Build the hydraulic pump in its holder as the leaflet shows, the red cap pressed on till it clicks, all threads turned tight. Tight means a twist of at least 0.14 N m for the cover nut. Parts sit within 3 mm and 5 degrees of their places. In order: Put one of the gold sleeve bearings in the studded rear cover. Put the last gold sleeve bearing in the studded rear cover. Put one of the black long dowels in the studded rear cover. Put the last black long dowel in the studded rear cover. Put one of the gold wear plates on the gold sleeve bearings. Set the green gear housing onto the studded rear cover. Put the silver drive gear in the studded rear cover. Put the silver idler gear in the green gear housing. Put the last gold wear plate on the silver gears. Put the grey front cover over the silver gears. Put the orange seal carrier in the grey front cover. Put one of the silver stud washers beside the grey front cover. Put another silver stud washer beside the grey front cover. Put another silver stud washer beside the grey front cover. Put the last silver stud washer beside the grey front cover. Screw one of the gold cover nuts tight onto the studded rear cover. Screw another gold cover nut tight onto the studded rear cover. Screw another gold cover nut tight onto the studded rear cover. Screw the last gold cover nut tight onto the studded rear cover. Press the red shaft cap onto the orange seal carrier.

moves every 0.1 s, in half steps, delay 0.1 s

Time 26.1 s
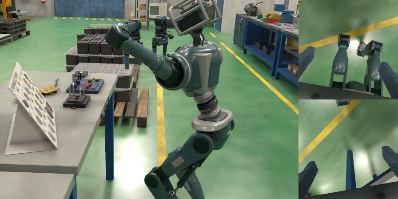C519 R518601743500600500448500415110e572559794 L482600682500600501551499586110e467550608

hold
B501500502
B502500508
B504500516
B506499524
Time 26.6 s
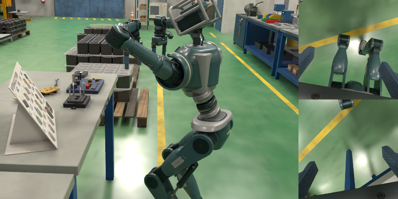C519 R516601742500600500449499414110e570559794 L481600681500600501550499587110e468550608

B508499531
B510499539
B512499546
B513499552
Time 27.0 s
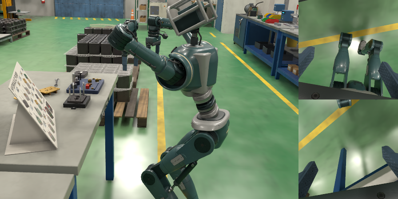C519 R506601738500600500459500409110e556559796 L477600674500600501541499591110e471550600

B515499558
B516499563
B518499569
B519499573
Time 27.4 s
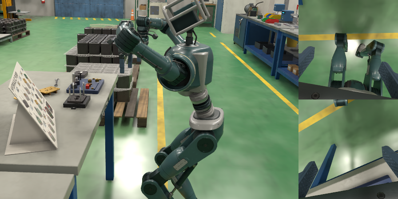C519 R489601729500600500476500403110e529559795 L473600661500600501523499597110e480550588

B519499576
B520499578
B520499579
B521499581
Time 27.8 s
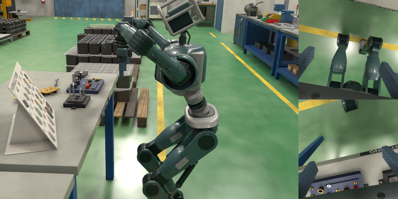C519 R470601713500600500499500400110e494559787 L470600643500600501500499600110e494550574

B521499582
B521499581
B520499579
B520499578
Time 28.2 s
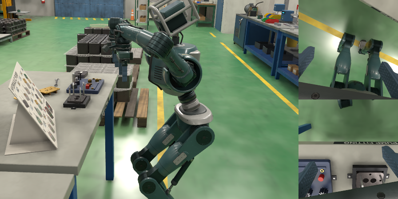C519 R455601692500600500524500403110e460559769 L472600624499600501475499597110e513550563

B519499576
B519499574
B518499569
B516499564
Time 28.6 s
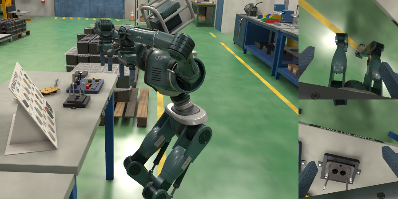C519 R446601669500600500546500411110e433559746 L479600607499600500453499588110e532550557

B514499557
B513499553
B512499547
B510499539
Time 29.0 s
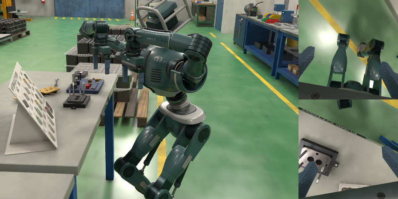C519 R443601651500600500561500420110e416559723 L486600596499600500439499579110e548550556

B508499531
B506499524
B505499517
B503500509
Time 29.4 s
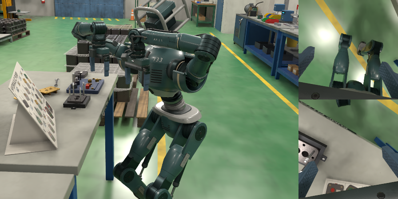C519 R442601642500600500568500426110e408559709 L490600591499600500432499573110e557550556

hold
hold
hold
hold
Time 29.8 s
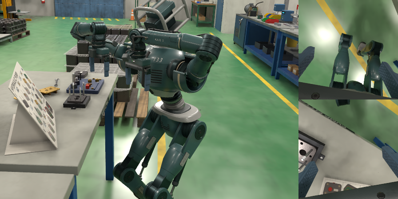C519 R442601641500600500568500427110e407559707 L491600590499600500431499573110e558550556

hold
L509496488500506500500
L520492474500512500500
L537484453500520500500
L553478433500530500500
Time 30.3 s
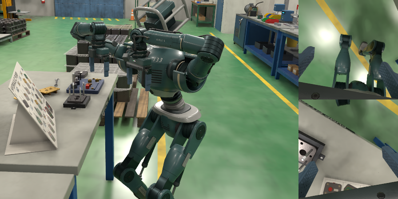C519 R442601641500600499568499427110e407559707 L493599587499600500435499576110e561552555

L561474421500536500500
L566472415499538498500e569540497
L567470413499540498500e565538503
L567470413497540499500e556538503
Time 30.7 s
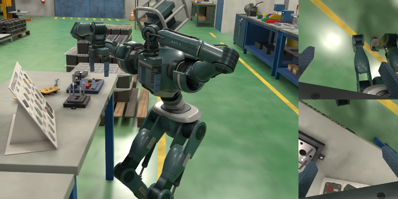C519 R442601641500600499568499427110e407559707 L506594571499600501456499590110e575561553

L567472413497540499500e549528508
L567472413499540498500e550502523
L567470413499538498500e551478535
L567468413499538498500e543468538
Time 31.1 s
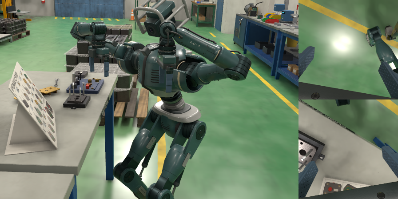C519 R442601641500600499568499427110e407559707 L521588552499600501485499599110e587567556

L558474424497534499500e530470532
L548480437497528499500e519476525
L533484455497520499500e508482516
L520488472499512498500e503488509
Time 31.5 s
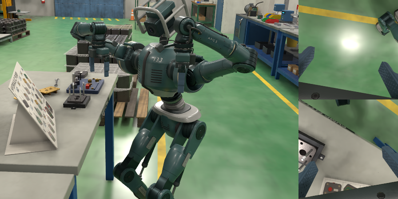C519 R442601641500600499568500427110e407559707 L533582535500600501511499599110e595561562

L509494488e502492506
hold
L500500500
hold
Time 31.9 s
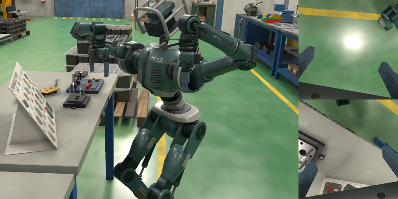C519 R442601641500600499568500427110e407559707 L536581532500600501517499599110e595559563

hold
R500502500 L499496498
Re498494501 L500488500e500490500
Re496488501 L500480500e502482499
Re494484500 L500476500e502474499
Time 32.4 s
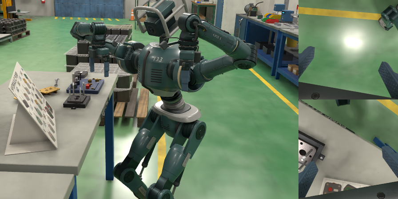C519 R442601641500600499568499427110e407559707 L536579532500600500516499599110e595558563

Re494482500 L500472500e502470499
Re494478500 L500466500e502466499
Re494476500 L500462500e502462499
Re494476500 L500462500e500462500
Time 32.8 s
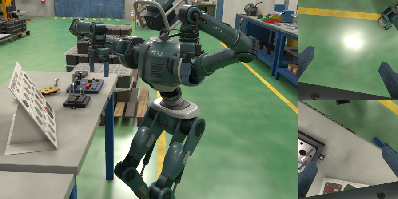C519 R442601641500600500568500427110e406555707 L536572532500600500516500599110e595552563

Re494478500 L500462500e501462502
R500500500e495480498 L500464500e501464502
Re495480498 L500468500e502468499
R500498500e496484499 L500474500e502474499
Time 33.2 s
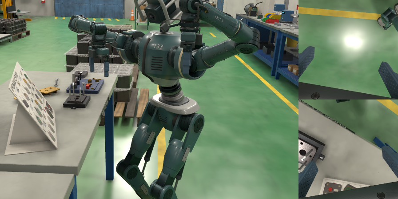C519 R442602641500600500568500427110e404550707 L536564532500600500516500599110e595543564

Re497488499 L500482500e500482500
L500488500e500490500
Le500496500
hold
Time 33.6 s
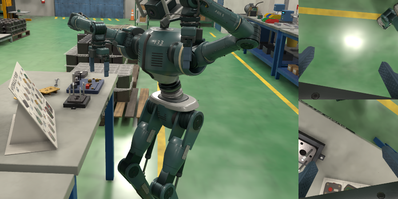C519 R442601641500600500568500427110e404547706 L536560532500600500516500599110e595539563

hold
R498498501500500500460 L500500500500498500500
R489498510500504500460 L500506500498490501500
R475500526500508500460 L498518501498476501500
R451500549500516500460 L498532501500452500500e506532487
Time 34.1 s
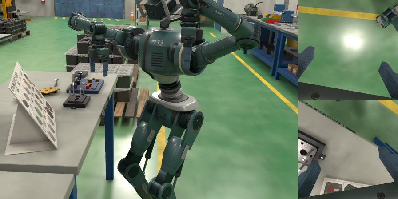C519 R441601642500600500567500426095e404547708 L536561532500600500513500599110e595539563

R431500569500524500460 L500546500500432500500e508550480
R420500579500528500460 L500556500498418501500e511556483
R417500582500528500467 L500558500498414501500e510556486
R414500586500528500500 L500552500500422500500e506552487
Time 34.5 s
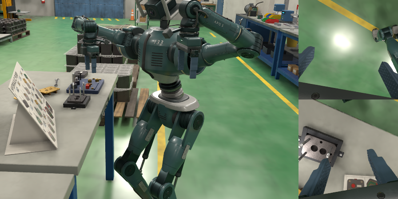C519 R427601656500600499554499416059e405554728 L536570532500600500466500594110e597549560

R415500583500528500500 L500542500500438500500e506540492
R420504585502528499500 L500530500500456500500e505526496
R429510588502528499500 L500516500498474501500
R443516592501528502500 L500508500500488500500
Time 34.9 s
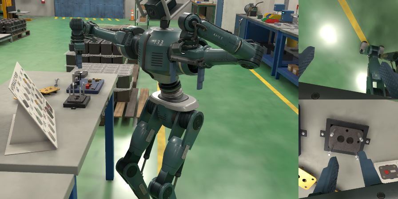C519 R409602674501600499535499406035e413564748 L536580531501600500426501568110e598557558

R459524593501526502500
R474532596503526501500
R486540598502526499500
R501548599500524500500
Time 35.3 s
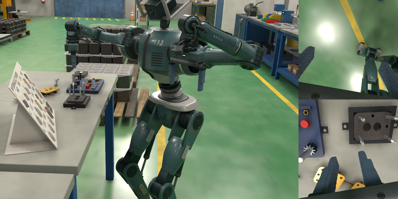C519 R399607695500600499515499401035e426574763 L536581531501600500423501564110e598558558

R512554602500524500500
R519554602500524500500e608512555
R521556603500524500500e612492547
R520556605503524501500e611498537
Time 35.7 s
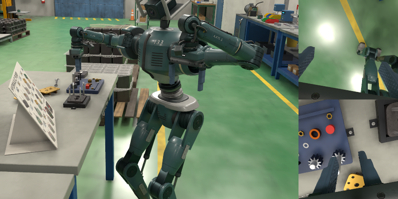C519 R401618718500600499496499400035e447581776 L536581531501600500423501564110e598558558

R519554603503524501500e602510524
R519552597500522500500e589512513
R517550591500520500500e576516505
R514542576500518500500
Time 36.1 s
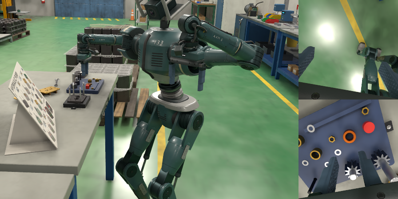C519 R406630741500600499479499402035e470582782 L536581531501600500423501564110e598558558

R511532555500514500500
R508522540502510499500
R504512524
R501506510500502500500
